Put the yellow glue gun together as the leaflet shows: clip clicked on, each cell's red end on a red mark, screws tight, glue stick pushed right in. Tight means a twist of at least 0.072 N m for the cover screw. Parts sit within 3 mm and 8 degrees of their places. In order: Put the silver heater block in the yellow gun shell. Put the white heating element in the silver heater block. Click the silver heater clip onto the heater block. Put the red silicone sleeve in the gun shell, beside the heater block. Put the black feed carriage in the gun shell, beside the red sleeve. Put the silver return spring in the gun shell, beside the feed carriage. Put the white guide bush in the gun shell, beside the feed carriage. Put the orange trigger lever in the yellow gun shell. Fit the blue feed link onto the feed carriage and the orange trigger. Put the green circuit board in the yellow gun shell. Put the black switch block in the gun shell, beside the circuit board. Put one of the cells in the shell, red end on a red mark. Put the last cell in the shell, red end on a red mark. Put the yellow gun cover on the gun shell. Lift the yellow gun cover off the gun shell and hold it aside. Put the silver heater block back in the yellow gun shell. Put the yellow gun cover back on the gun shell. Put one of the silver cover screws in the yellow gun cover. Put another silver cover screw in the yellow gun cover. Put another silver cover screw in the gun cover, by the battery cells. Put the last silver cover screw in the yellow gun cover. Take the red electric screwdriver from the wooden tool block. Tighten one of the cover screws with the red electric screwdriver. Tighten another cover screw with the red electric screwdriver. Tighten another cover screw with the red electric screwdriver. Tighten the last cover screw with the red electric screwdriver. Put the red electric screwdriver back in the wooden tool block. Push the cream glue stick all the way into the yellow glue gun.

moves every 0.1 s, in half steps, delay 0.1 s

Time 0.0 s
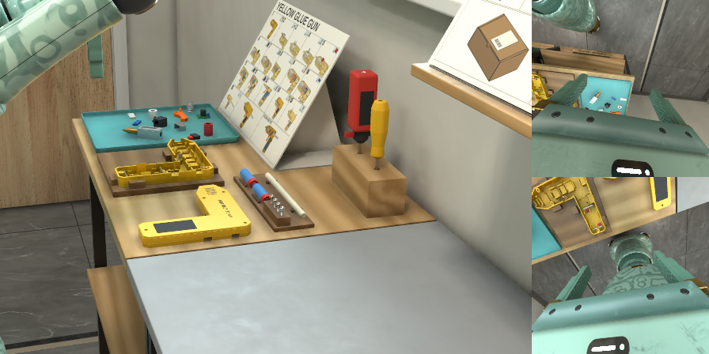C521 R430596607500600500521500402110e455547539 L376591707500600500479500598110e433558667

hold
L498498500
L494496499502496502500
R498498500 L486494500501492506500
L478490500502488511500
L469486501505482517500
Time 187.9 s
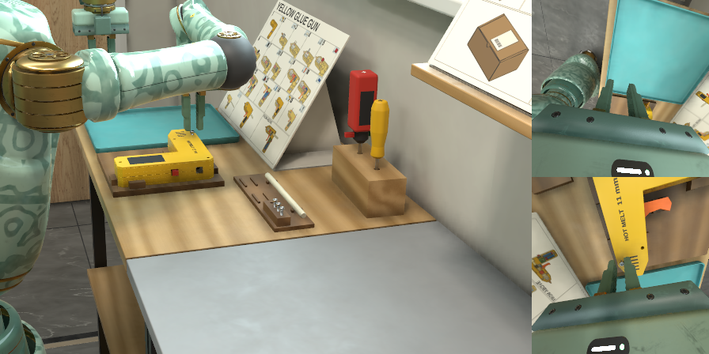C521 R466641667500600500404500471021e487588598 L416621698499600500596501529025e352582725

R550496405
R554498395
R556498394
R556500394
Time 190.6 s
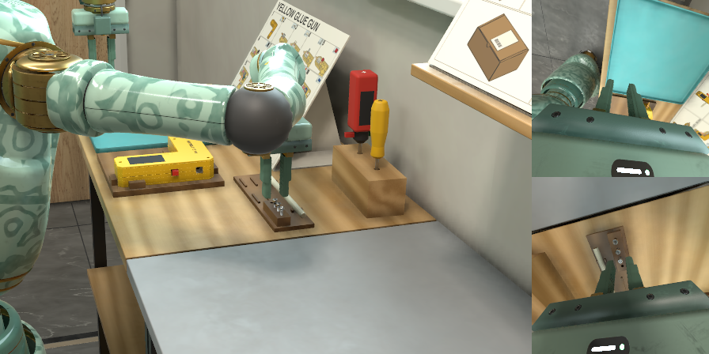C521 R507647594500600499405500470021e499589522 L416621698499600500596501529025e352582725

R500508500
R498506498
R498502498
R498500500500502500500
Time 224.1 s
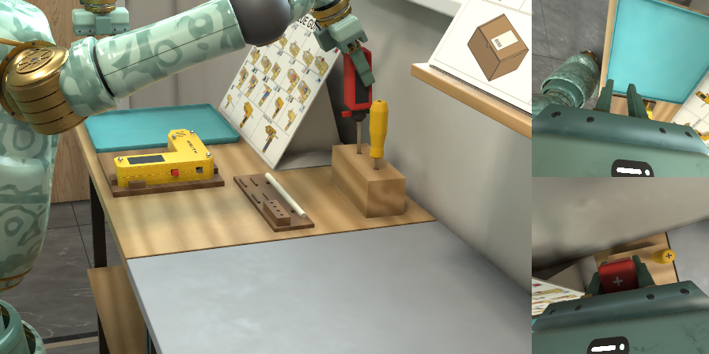C521 R546604632547587512524500403042e498560556 L416621698499600500596501529025e352582725

R478468498
R470474499
R453482500498504500500
R437494502498508502500
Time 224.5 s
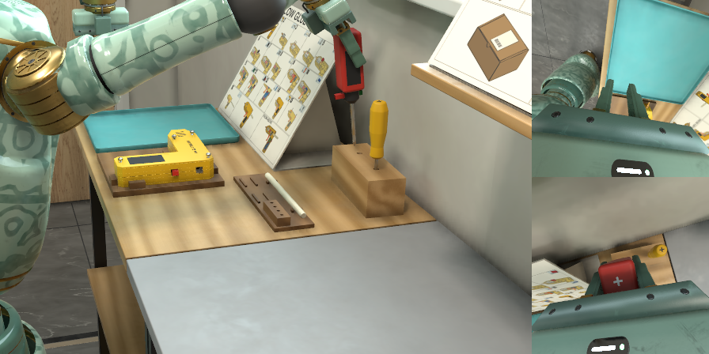C521 R542596631550585513524501403042e496555553 L416621698499600500596501529025e352582725

R418500505499512504500e493486507
R400502506499516506500e492486513
R393500507497518508500
R391502509497516508500
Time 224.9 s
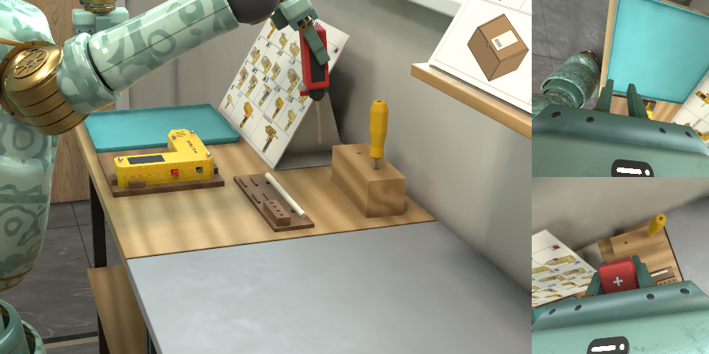C521 R527596632550586509517501402042e494552555 L416621698499600500596501529025e352582725

R391504509499516508500
R393504509499518506500
R397504508499518506500
R401504508499514506500
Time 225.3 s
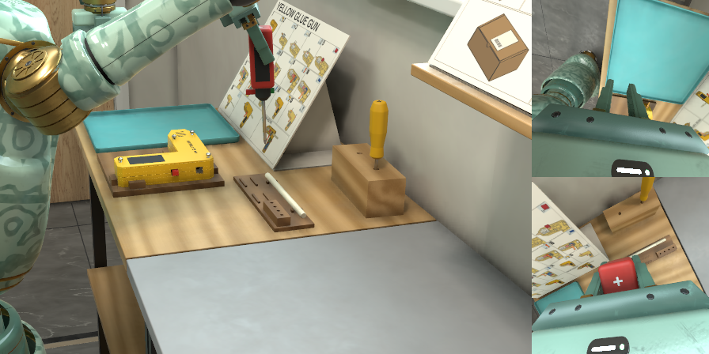C521 R501597634546589501502500400042e490547562 L416621698499600500596501529025e352582725

R416504507499512506500
R432504505499512506500
R453508502499508504500
R471512501502504502500
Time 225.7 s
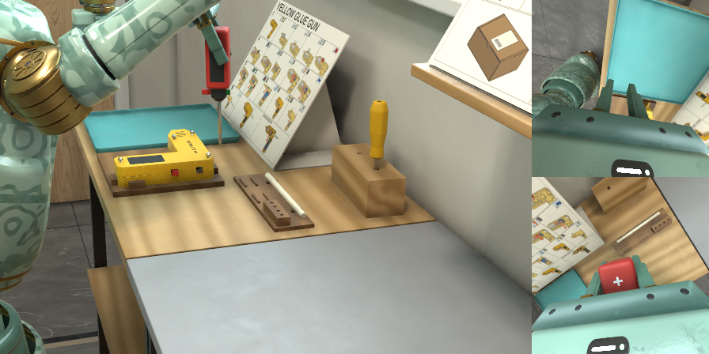C521 R482598635542590496492499400042e487544570 L416621698499600500596501529025e352582725

R486512500
R496508499
R498504500
R498502500
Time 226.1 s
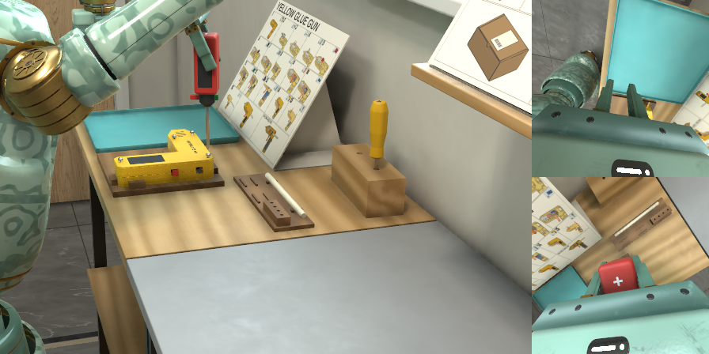C521 R479601636541591496490500400042e487546572 L416621698499600500596501529025e352582725

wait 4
R498498500
hold
hold
hold
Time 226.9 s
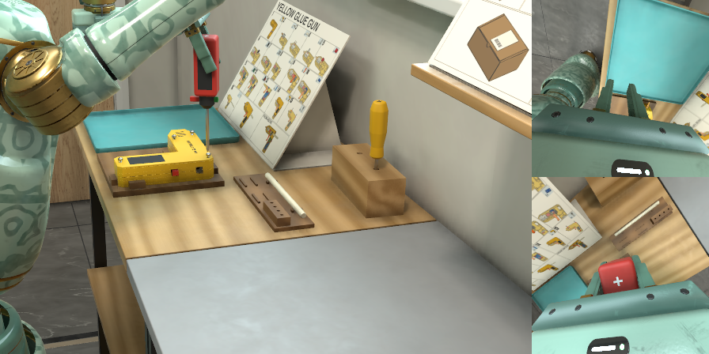C521 R479602636541591496490500400042e487546572 L416621698499600500596501529025e352582725

R500498498500502502500
R502498498499504504500
R502500498
R500502498
R498502498
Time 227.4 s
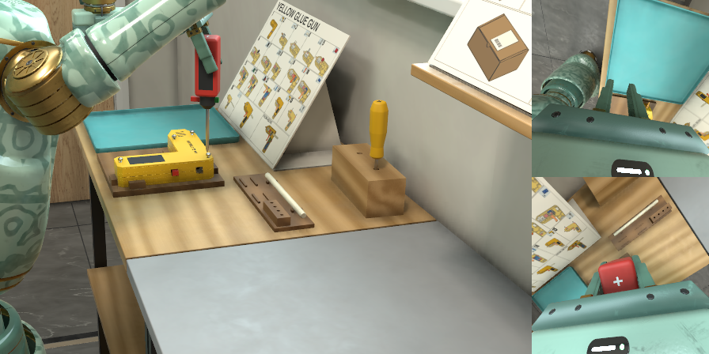C521 R479602636539592495489499401042e488547572 L416621698499600500596501529025e352582725

R498502498
hold
hold
hold
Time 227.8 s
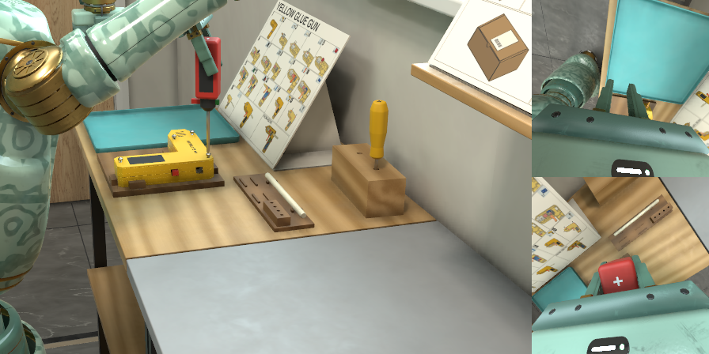C521 R479603636540592495489500401042e488547572 L416621698499600500596501529025e352582725

R498500498
R498504498
R498506498
hold
R498508500
hold
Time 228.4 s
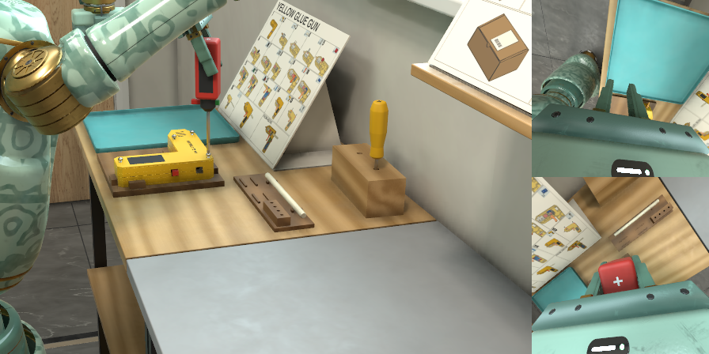C521 R479603636540591495489500401042e488547572 L416621698499600500596500529025e352582725

R498508498500500502500
hold
hold
R500506498
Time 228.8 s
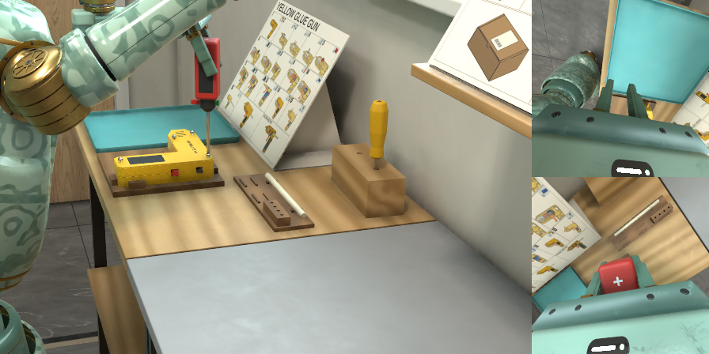C521 R479603636541591495489500401042e488547572 L416621698499600500596501529025e352582725

hold
hold
R498508500
hold
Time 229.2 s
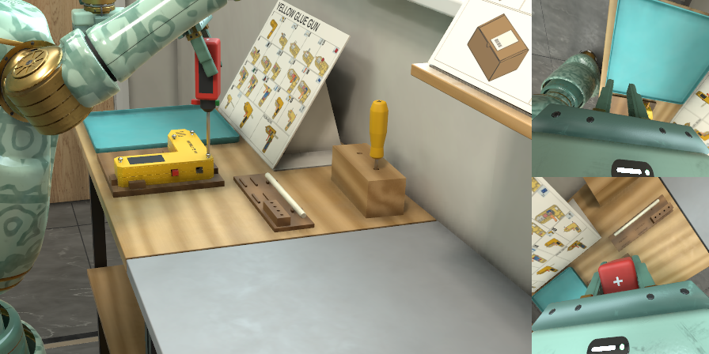C521 R479603636540591495489500401042e488547572 L416621698499600500596501529025e352582725

hold
R500506498
hold
R500508498
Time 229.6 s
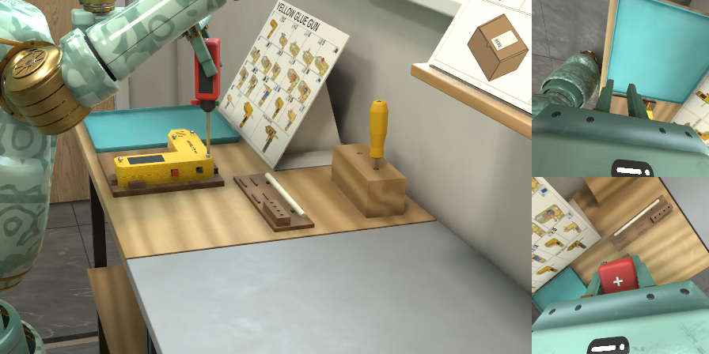C521 R479603636541591495489500401042e488547572 L416621698499600500596500529025e352582725

hold
hold
hold
hold
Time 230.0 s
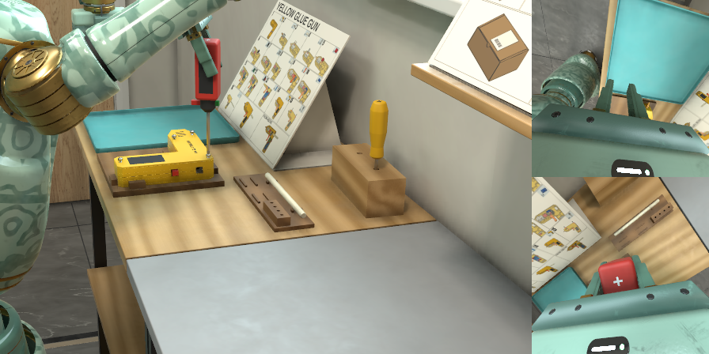C521 R479603636540591495489500401042e488547572 L416621698499600500596500529025e352582725

hold
hold
hold
hold
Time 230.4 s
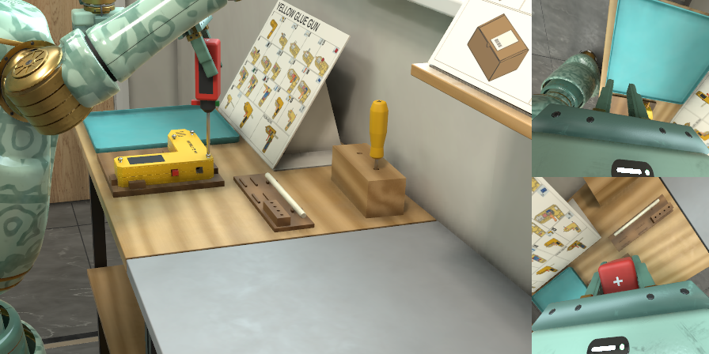C521 R479604636540591495489500401042e488548572 L416621698499600500596500529025e352582725

R498508500
hold
hold
R500508498
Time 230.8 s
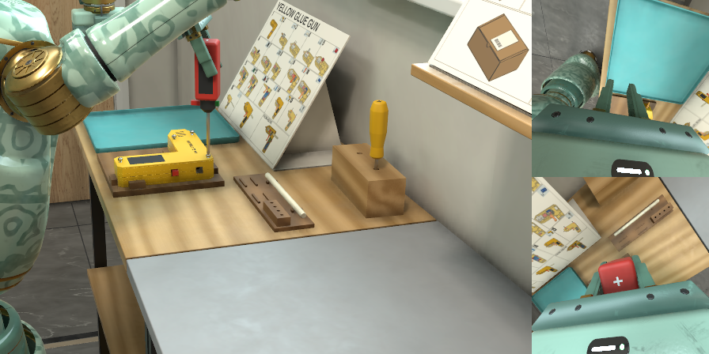C521 R479604636541591495489500401042e488547573 L416621698499600500596500529025e352582725

hold
hold
hold
hold
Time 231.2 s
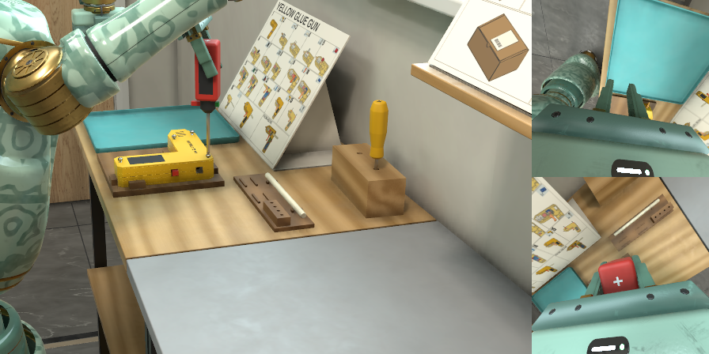C521 R479604636540591495489500401042e488548572 L416621698499600500596500529025e352582725

R498508498
hold
hold
R500508500
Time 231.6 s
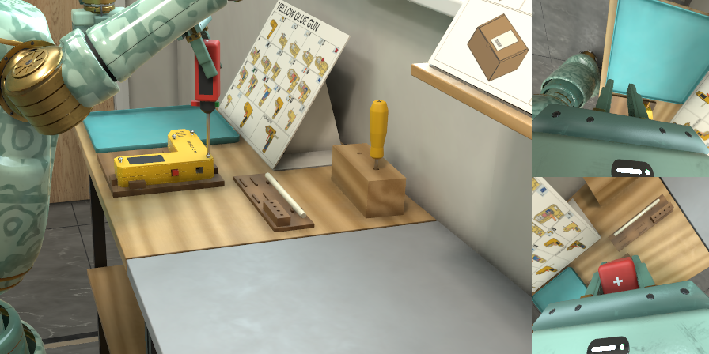C521 R479604636541591496489500401042e488548572 L416621698499600500596500529025e352582725

hold
hold
hold
hold
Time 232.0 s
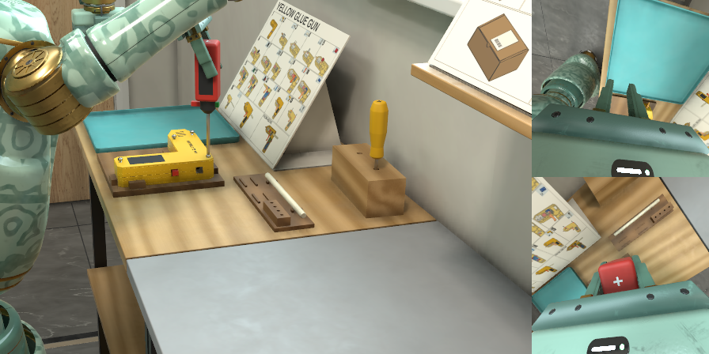C521 R479604636541591495489500401042e488548573 L416621698499600500596500529025e352582725

R500508498
hold
hold
hold
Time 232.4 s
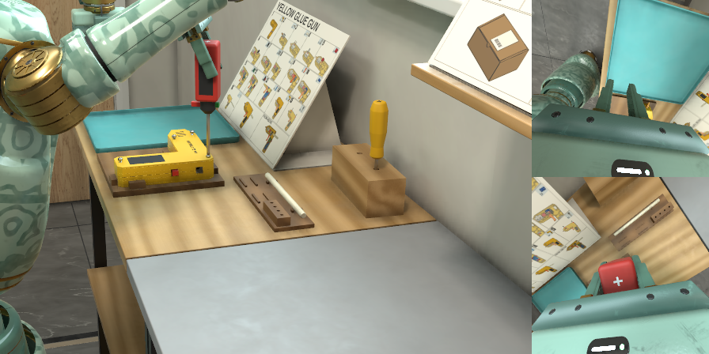C521 R479604636540591495489500401042e488548572 L416621698499600500596500529025e352582725

hold
R498508498
hold
hold
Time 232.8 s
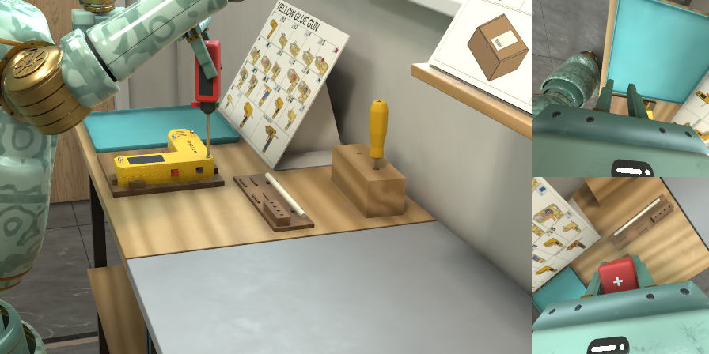C521 R479604636541591496489500401042e488548572 L416621698499600500596500529025e352582725

hold
hold
hold
hold
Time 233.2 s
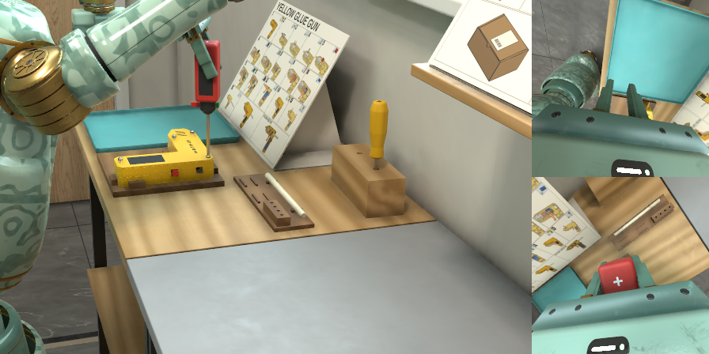C521 R479604636541591496490500401042e488548572 L416621698499600500596500529025e352582725

hold
hold
hold
hold
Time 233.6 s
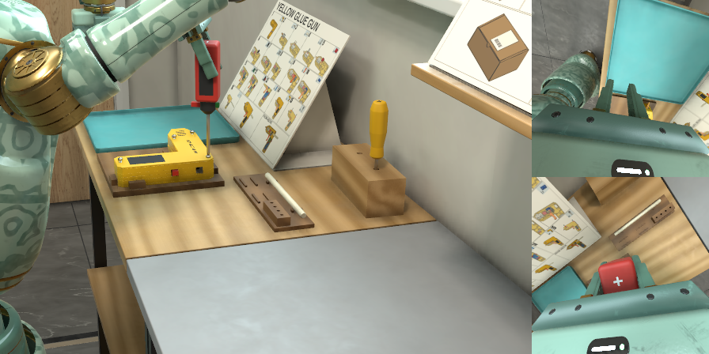C521 R479604636541591496491500400042e488548572 L416621698499600500596500529025e352582725

hold
hold
R500506500500494502500
R500504500500486502500
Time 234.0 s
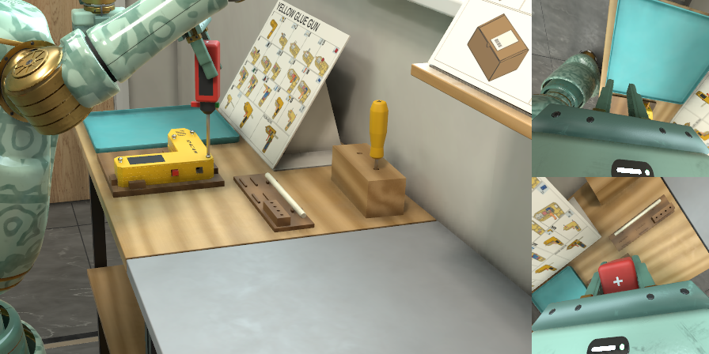C521 R479604636541591496491500400042e488548572 L416621698499600500596500529025e352582725

R500502500500486502500
R500500500
R498496500
R498492500
